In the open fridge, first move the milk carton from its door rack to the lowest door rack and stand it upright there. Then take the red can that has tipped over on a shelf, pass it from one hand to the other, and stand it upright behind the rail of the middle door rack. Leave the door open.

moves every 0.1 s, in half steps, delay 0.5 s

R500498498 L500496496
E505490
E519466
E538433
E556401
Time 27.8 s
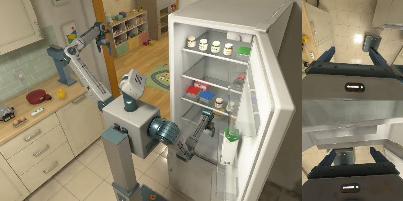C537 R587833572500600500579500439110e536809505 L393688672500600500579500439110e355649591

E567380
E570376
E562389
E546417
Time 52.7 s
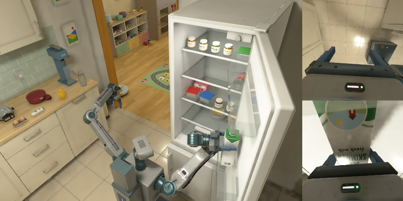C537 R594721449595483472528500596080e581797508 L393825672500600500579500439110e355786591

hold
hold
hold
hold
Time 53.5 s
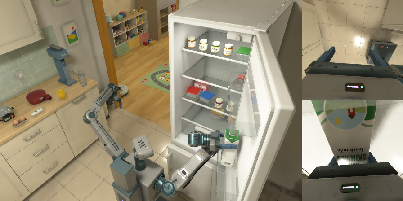C537 R594721449595483472528500596067e581797508 L393825672500600500579500439110e355786591

R492394497
R491396501
R480410525501498498500
R466428560501496498500
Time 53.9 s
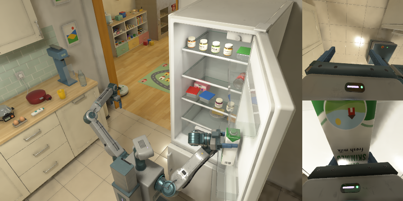C537 R595717448595484472528500596067e580795508 L393825671500600500579500439110e355786591

R448450602501492498500
R437468634498490499500
R430488651498490499500
R435502657498490499500
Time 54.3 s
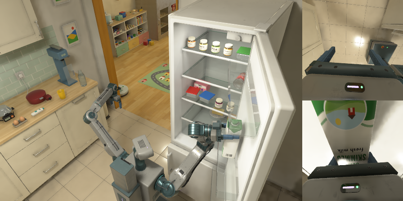C537 R593699449595483472528500596067e568782506 L393825671500600500579500439110e355786591

R444520656500488500500
R457538655500488500500
R475556651500488500500
R493570649500488500500
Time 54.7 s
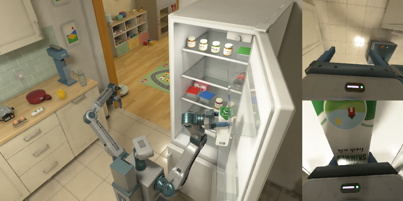C537 R586693466596483476524500597067e559780513 L393825672500600500579500439110e355786591

R512584643500488500500
R528594634502488501500
R544602620
R556610605502494501500
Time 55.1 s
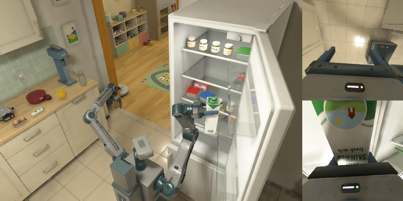C537 R576697492597483482518500598067e549785530 L393825672500600500579500439110e355786591

R571616585
R581620565500502500500
R588620540499510502500
R589616517499516502500
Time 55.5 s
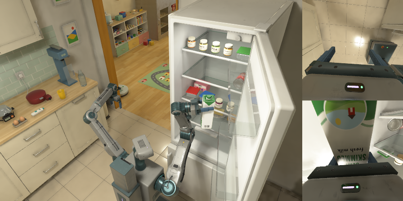C537 R579714519598483490510500599067e546807549 L393825672500600500579500439110e355786591

R582606498499518502500
R574596484500518500500
R561582473500518500500
R549568469500518500500
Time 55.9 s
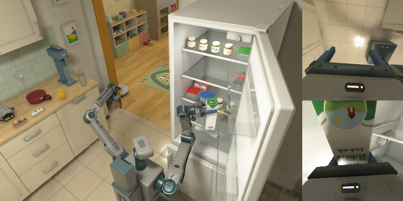C537 R590732532598483490510499599067e549824555 L393825672500600500579500439110e355786591

R530542475500514500500
R514520484
hold
hold
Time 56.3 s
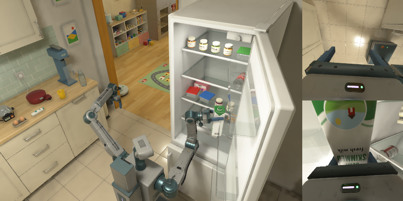C537 R605752532596483479521500598067e559850555 L393825672500600500579500439110e355786591

hold
hold
hold
L499494497
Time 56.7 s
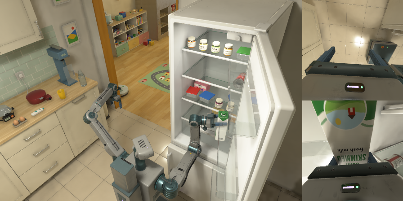C537 R609758529595483474527500596067e563856553 L393825672500600500579500439110e355786591

L499492497
Re500498500 L499488497e503490503
L499486496e501486503
L499482496e501484503
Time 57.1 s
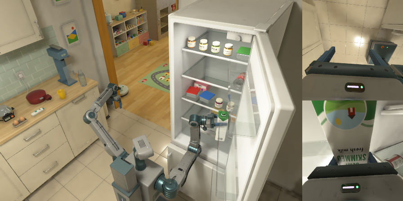C537 R609758529595483473527500596067e563856553 L393825672500600500579500439110e355786591

Re500500500 L498480495e501482503
R499496496e498500499 L499476497e503480503
Re498500499 L499472497e503476503
Re498500499 L499470497e503472503
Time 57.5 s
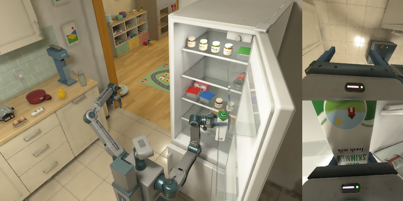C537 R609758529595483473527500596067e563856553 L393824672500600500579500439110e355786591

Re498500499 L499468497e503470503
Re496500499 L499466496e503466503
Re496500499 L499462496e503464503
Re494500498 L499460496e503462503
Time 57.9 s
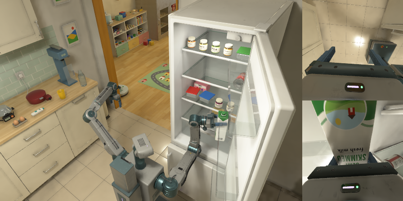C537 R609758529595483474527500596067e562856553 L393821672500600500579500439110e355783591

Re494500498 L499456497e503458503
Re492500497 L499454497e503456503
Re492500497 L499452497e503454503
Re491500495 L499450497e503452503
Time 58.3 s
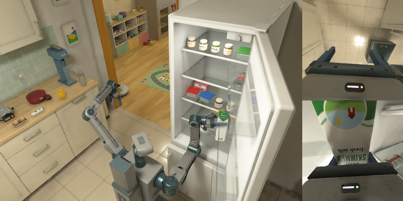C537 R609758529595483474527500596067e562856553 L393816672500600500579500439110e355778591

Re489500494 L499448496e503450503
Re489500494 L499446496e503448503
Re488500491 L499444496e504446501
Re486500491 L497442497e504446501
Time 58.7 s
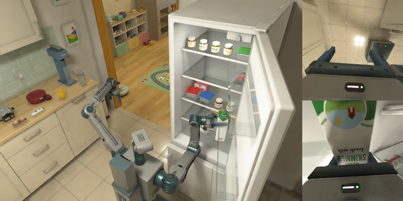C537 R609758529595483474527500596067e561857553 L393808672500600500579500439110e355770591

R499496497e487500489 L497440497e506444502
Re485500488 L499438497e508444503
Re485500488 L499438496e508442503
Re484500486 L499436496e508442503
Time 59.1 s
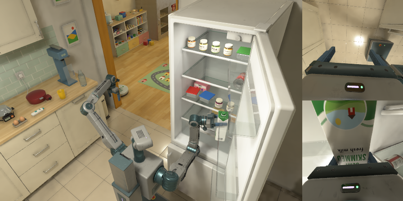C537 R609758529595483474527500596067e559857552 L393800672500600500579500439110e355761591

Re485500484 L499436496e508442503
Re483498483 L499440497e506444502
Re483498483 L499442497e505444504
Re481498481 L497444497e503446503
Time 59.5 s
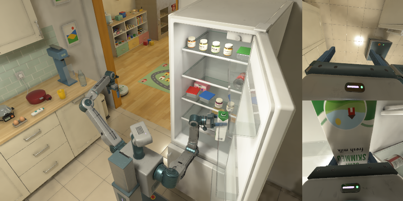C537 R609759529595483474527500596067e557857550 L393792672500600500579500439110e355755591

Re481498481 L497444497e503446503
Re480498478 L498444495e503446503
Re480496478 L499442496e504444501
Re478496477 L499444496e503444503
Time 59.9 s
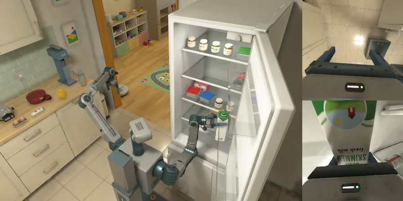C537 R609759529595483474527500596067e553857547 L393781672500600500579500439110e356743590

Re477496475 L499442496e503444503
Re477494475 L499444496e503444503
Re476494472 L499442496e505444504
Re476492472 L499442496e505444504
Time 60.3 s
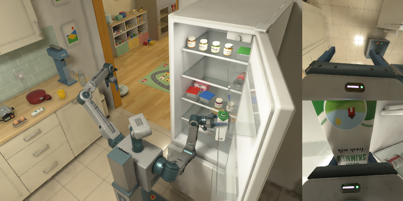C537 R609758529595483474527500596067e549857544 L393772672500600500579500439110e356734590

Re477492470 L499442497e505444504
Re475490470 L497444497e503446503
R499496496e475490468 L497444497e503446503
Re475488468 L498444495e503446503
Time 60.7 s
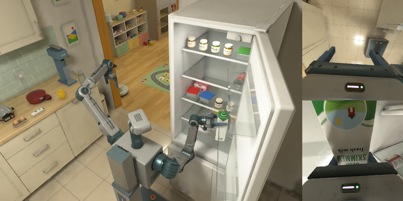C537 R609758529595483473527500596067e546857541 L393764672500600500579500439110e356727590

Re475488468 L499444496e503446503
R499494496e475486468 L499444496e503446503
Re474484467 L499446496e503446503
Re474482467 L499448496e503448503
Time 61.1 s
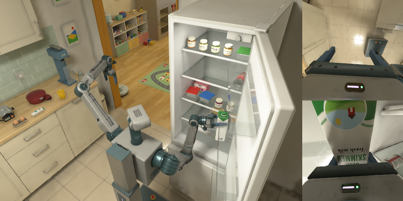C537 R609758529595483474527500596067e542856536 L393755672500600500579500439110e356718590

Re474482467 L498450495e501448503
Re474482465 L498450495e501450504
Re474480465 L498452495e499450504
Re475480468 L499456496e501454504
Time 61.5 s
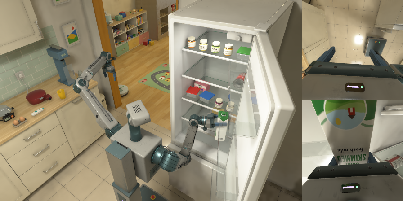C537 R609759529595483473527500596067e537855530 L393746672500600500579500439110e356710590

Re479480471 L499458496e501458504
Re482482474 L499462497e503462503
Re485482477 L499464497e503464503
Re486484480 L499466497e503468503
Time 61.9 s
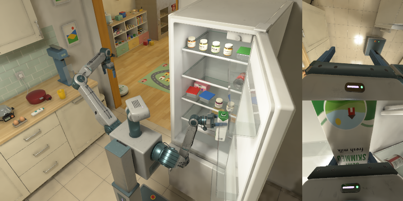C537 R609758529595483473527500596067e531852523 L393738672500600500579500439110e355699590

Re489484483 L498468495e504472501
Re490486486 L498472495e504474501
Re493486489 L498474495e504478501
L499478496e505480504
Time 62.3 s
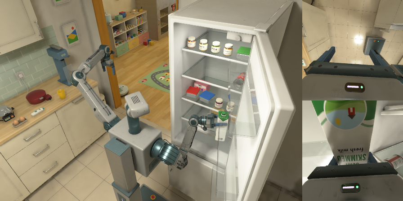C537 R609758529595483473527500596067e528849519 L393732672500600500579500439110e355694591

L499482496e505484504
L499486496e503486503
R499492496 L499488496
hold
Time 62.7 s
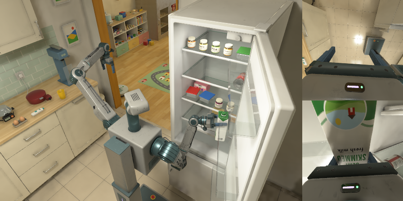C537 R609758529595483473527500596067e526847515 L393728672500600500579500439110e355690591

hold
R499494497
hold
L498496495
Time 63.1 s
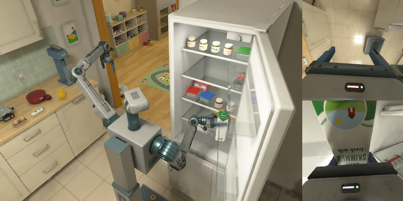C537 R609758529595483473527500596067e524846513 L393726672500600500579500439110e355687591

hold
hold
R498524499502492501500
R497558503502486501500
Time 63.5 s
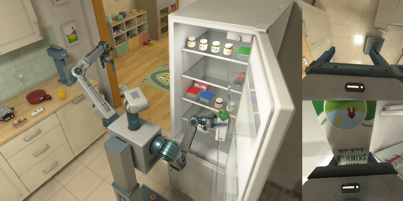C537 R609758529595483473527500596067e524846513 L393725672500600500579500439110e355686591

R494600504500480500500
R489622496498478499500
R482636472497482501500
R476636442499486502500
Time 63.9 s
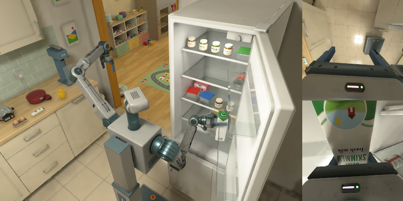C537 R609758529595483474527500596067e524846513 L393725672500600500579500439110e355686591

R470618402499494502500
R466596371500502500500
R470572347500512500500
R476558338500518500500
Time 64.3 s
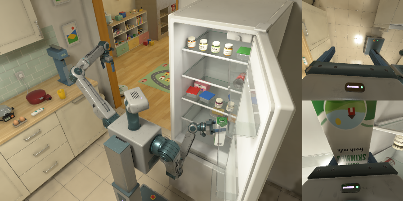C537 R608775530597482484516500599067e516852500 L393725672500600500579500439110e355686591

R486546338500522500500
R494542345500522500500
R503540369501518498500
R506544400503512499500
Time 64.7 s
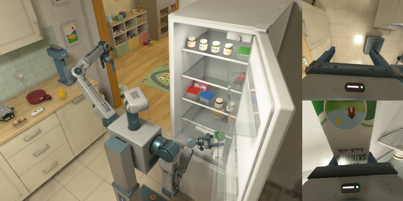C537 R602797511598483487514500599067e506857458 L393725672500600500579500439110e355686591

R505556438
R503568469
R500578489500504500500
R497582497
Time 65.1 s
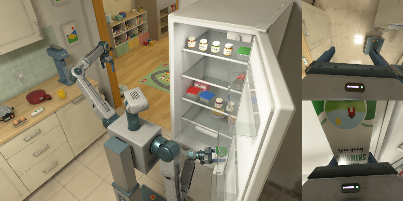C537 R601804489596483478523501597067e513850429 L393725672500600500579500439110e355686591

R496576499
R496568499
R497554497
R499540497
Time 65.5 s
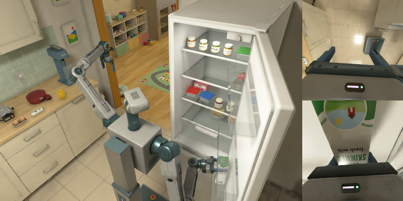C537 R602815479595482474526499597067e519840410 L393725671500600500579500439110e355686591

R499522497
R499510497499500502540
R499506497501500503540
R499506497501500503540
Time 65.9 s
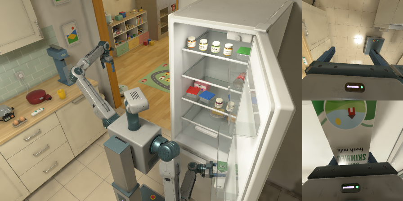C537 R602828479595482473527500596067e510842413 L393725672500600500579500439110e355686591

R499506496501500503540
R499504496502500501535
hold
hold
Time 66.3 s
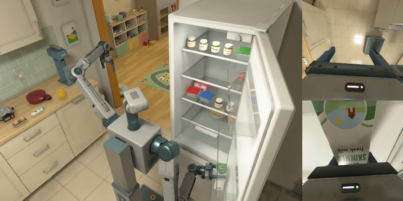C537 R602831479595482474527500596067e508843414 L393725672500600500579500439110e355686591

hold
hold
hold
R472504507 L495502477505506493500
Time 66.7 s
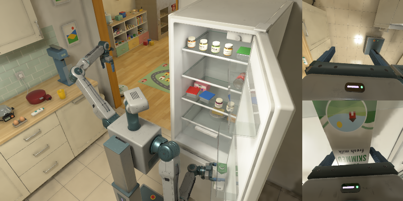C537 R602832479595483474527500596107e507843414 L393725672500600500579500439110e355686591

R441508515 L493508455507512486500
R406514524500500500500 L488516432514518478500
R390508528495500496500 L486522421520524475500
R403482533472498488500 L496532418525530479500
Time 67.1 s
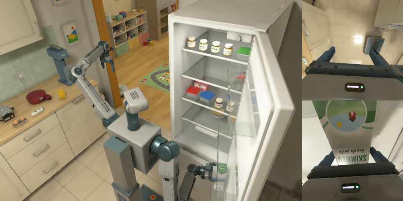C537 R602832479595483474527500596110e507843414 L393725672500600500579500439110e355686591

R431452539447494477500 L514544426526534482500
R459426553429492468500 L542570466519530483500
R478414567424490462500 L566594507507524481500
R490414575434490464500 L573602533498516482500
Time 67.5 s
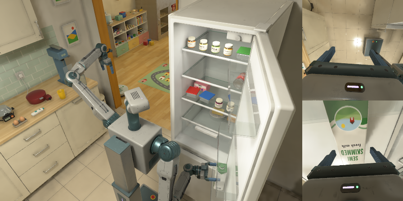C537 R590834482595483473527500596110e487845422 L392727663510599506574497432110e340698586

R495416579446490466500 L569598540492510482500
R496420575455492467500 L560586534491508484500e536624572
R495412583455490465500 L566590528489508483500e552642578
R498396599453490460500 L587602525488508481500
